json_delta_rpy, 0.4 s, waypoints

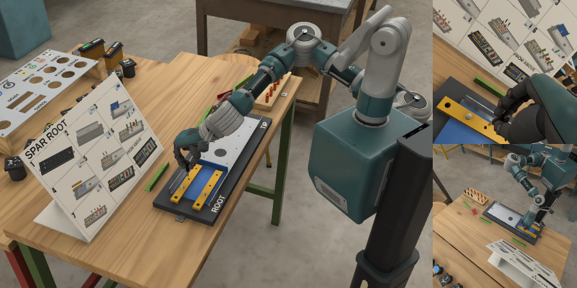R 433 263 97, 5 4 -100, 85 52 6, 4, tips 14 34 125, 24 52 124, 6 56 126, -10 41 61, -21 40 55. Base. Camera -437 768 1013, 63 -44 -64, -58 -82 0

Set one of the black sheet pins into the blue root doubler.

{"arm": {"position": {"x": 1.0, "y": -1.9, "z": -0.5}, "grip": 0.00, "thumb": {"thumb_x": -1.1, "thumb_y": 4.3, "thumb_z": -1.1}, "index": {"index_x": -0.1, "index_y": -0.5, "index_z": -0.2}, "middle": {"middle_x": -0.2, "middle_y": -3.1, "middle_z": -1.1}, "ring": {"ring_x": -0.1, "ring_y": 0.2, "ring_z": 0.2}, "little": {"little_x": 0.6, "little_y": 0.0, "little_z": 0.2}}, "base": {"forward": 0.0, "left": 0.1, "turn_left": 0.0}}
